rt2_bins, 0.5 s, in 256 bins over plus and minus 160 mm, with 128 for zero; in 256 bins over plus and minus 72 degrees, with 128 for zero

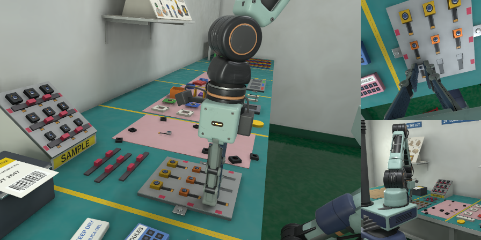R 396 258 27, 0 1 -100, 1 -100 -1, 16. Base. Camera 330 708 330, 28 -90 -34, -94 -32 8

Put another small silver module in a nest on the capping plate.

0 129 127 140 128 128 127 210 128 128 128
